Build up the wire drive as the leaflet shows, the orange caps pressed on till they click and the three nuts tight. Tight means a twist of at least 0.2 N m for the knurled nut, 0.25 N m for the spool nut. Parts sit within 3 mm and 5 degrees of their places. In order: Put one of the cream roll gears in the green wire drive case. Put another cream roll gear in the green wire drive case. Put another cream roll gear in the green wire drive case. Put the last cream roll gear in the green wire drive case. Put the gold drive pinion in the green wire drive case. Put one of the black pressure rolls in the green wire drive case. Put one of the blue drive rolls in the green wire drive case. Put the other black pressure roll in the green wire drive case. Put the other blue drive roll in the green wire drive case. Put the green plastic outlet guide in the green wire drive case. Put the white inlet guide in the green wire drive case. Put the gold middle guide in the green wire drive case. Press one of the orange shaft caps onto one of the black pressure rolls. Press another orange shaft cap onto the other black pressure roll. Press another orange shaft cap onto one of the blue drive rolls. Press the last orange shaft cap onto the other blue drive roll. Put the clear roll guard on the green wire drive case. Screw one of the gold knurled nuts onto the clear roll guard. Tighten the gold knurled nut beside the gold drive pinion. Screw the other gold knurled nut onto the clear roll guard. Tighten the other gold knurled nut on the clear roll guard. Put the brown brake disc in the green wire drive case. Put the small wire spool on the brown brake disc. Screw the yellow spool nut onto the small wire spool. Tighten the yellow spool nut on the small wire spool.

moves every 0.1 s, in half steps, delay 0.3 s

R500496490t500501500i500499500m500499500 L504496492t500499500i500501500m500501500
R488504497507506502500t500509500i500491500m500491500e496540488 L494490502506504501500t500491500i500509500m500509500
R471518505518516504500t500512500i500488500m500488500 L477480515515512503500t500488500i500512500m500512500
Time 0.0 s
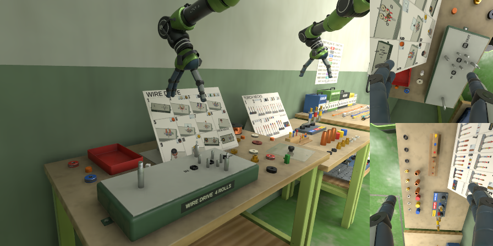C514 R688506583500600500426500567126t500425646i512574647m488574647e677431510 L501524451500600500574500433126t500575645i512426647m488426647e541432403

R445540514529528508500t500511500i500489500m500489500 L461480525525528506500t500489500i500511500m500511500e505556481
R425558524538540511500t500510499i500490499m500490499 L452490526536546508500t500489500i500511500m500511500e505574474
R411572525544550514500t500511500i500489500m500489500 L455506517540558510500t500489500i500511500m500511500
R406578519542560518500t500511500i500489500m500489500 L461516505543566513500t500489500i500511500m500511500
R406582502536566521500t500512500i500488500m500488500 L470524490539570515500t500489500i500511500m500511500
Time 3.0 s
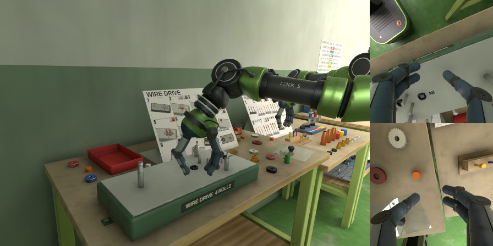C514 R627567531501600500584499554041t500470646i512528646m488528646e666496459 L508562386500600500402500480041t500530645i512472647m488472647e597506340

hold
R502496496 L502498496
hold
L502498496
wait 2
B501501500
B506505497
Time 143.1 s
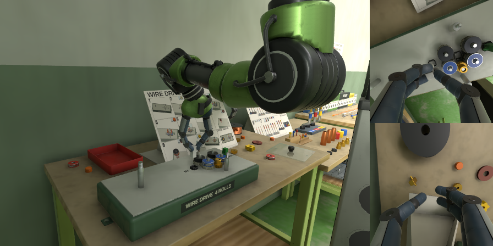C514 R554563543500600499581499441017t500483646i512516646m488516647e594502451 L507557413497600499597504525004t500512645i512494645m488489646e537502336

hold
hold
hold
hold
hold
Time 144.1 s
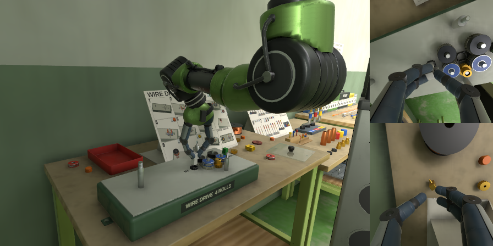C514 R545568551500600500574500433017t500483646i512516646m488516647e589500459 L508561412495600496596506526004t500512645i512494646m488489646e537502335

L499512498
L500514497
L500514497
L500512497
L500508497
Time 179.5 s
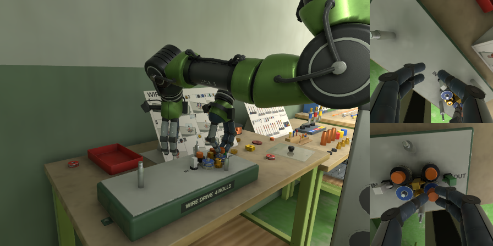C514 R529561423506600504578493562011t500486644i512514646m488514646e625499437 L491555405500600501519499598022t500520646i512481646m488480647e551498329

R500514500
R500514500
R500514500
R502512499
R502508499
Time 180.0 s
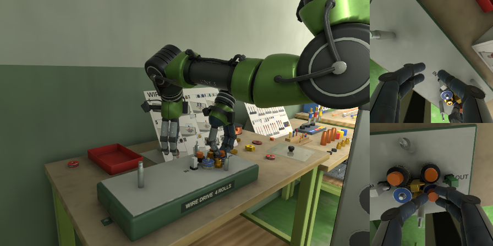C514 R529564423506600504578493563011t500486644i512514646m488514646e626499437 L491555405500600501519499598022t500520646i512481646m488480647e551498329

R500504500
hold
hold
R500502500t500517492i500483493m500484493 L485480487500508500500
R500500500t500508497i500492497m500492497 L469462473498516501500
R500498500t500499500i500501500m500501500 L451442459498524501500
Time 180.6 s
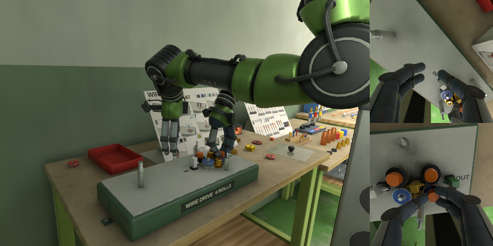C514 R529564423505600504578493562011t500487644i512514646m488514646e625499437 L491555405500600501519499598022t500520646i512481646m488480647e551498329

R500494500498500501500t500498500i500502500m500502500 L446436453498528501500
R502480503495500506500t500497500i500503500m500503500 L450440455497526500500
R505468514491500512500 L459450463497522500500
R516466548493502510500i500501500 L475468477
R530476585496504508500t500498500i500501500m500502500
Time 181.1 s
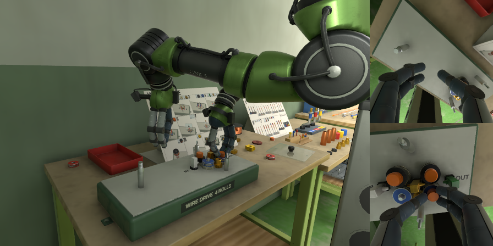C514 R529564423505600504578494563016t500484644i512517646m488516646e626499437 L484546399500600501532500595022t500520646i512481646m488480647e551500335

R540490612498506504500t500498501 L498494494500502500500
R548502622t500497501i500501500
R550510625500504500500 L502498499
R553516626
R553518626 L500500500
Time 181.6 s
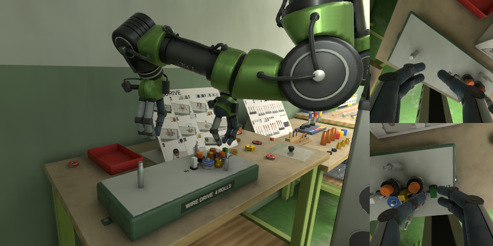C514 R534559437499600499579501561020t500481645i512518646m488519646e631497429 L479541395500600500539500592022t500520646i512481646m488480647e548501340

R556520626m500501500
R562518624503502498500
R569520621503506498500i500501500
R579518613503514498500
R588520606500522497500
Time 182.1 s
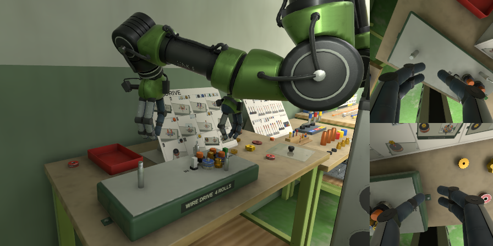C514 R545562463498600499580502560022t500480645i512519646m488519646e622498414 L479541395500600500539500592022t500520646i512481646m488480647e548501340

R596518603500524497500
R599518600500524497500
R599518600500520497500
R600518598500516497500
R601516596500512497500
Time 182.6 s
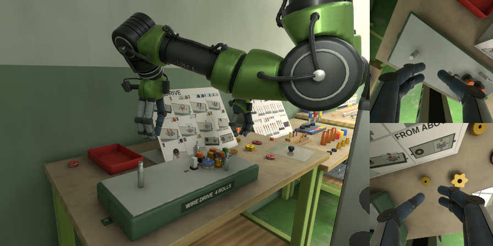C514 R562566486498600499587502550023t500480645i512520646m488520646e607500413 L479541395500600500539500592022t500520646i512481646m488480647e548501340

R601516596500512497500
R603516595500510497500
R604516594500510497500
R606516593500510497500
R605514591500510497500
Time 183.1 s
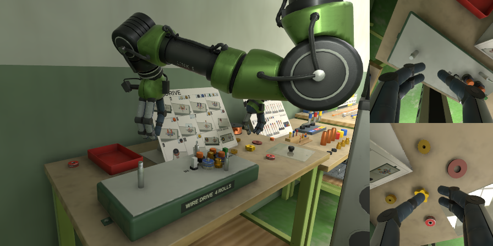C514 R582570506498600499592502540023t500480645i512520646m488520646e599503426 L479541395500600500539500592022t500520646i512481646m488480647e548501340

R601514586500508497500
R593512580502508499500
R578510566502508499500
R560506550
R536504528
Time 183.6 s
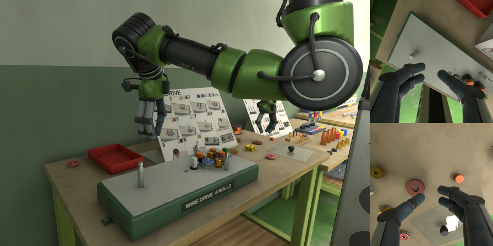C514 R603573525499600499594501534023t500480645i512520646m488520646e601503446 L479541395500600500539500592022t500520646i512481646m488480647e548501340

R517500512
hold
hold
hold
hold
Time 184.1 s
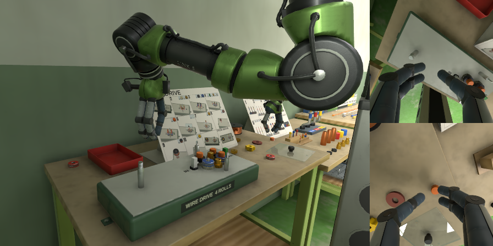C514 R613575533499600500595501531023t500480645i512520646m488520646e606500458 L479541395500600500539500592022t500520646i512481646m488480647e548501340

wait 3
R505520494
R508540491
R510550490502502499500
R510546490 L500498497
R508536494
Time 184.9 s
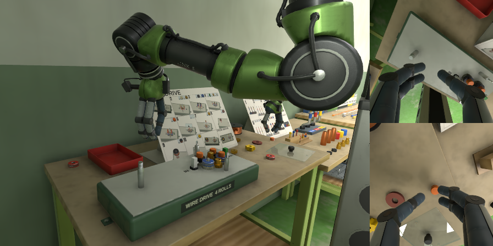C514 R613575533499600500595501531023t500480645i512520646m488520646e606500458 L479541395500600500539500592022t500520646i512481646m488480647e548501340

R505526496
R500514497
R500506497
hold
L500500497
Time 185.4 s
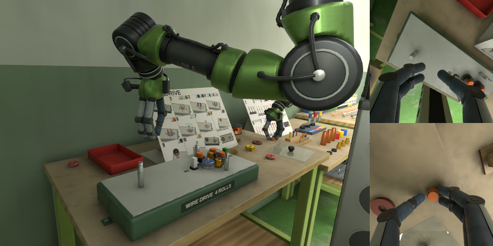C514 R615585532500600500595500530023t500480645i512520646m488520646e607500460 L479541395500600500539500592022t500520646i512481646m488480647e548501340

Rt500499501
Rm500500501
R500500497500500497500
R500498497501500494500
R499496496501500492500t500499500
hold
Rt500499500
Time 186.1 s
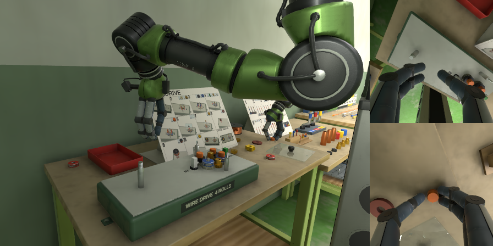C514 R615585532500600501595500530023t500480645i512520646m488520647e607500460 L479541395500600500539500592022t500520646i512481646m488480647e548501340

hold
hold
Rt500505500i500496500m500494499
hold
Rt500505500m500494500
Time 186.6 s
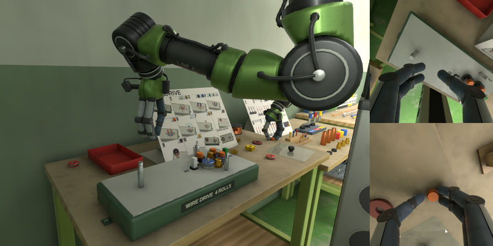C514 R615585532504600501595496530024t500479646i512520646m488520647e606500458 L479541395500600500539500592022t500520646i512481646m488480647e548501340

Rt500505500i500496500m500495500
Rt500501500i500496500m500495500
Rt500504499i500498500m500497499
Rt500511495i500493497m500492496
Rt500519491i500488495m500487494
R494492495500500503500t500520490i500486494m500485493
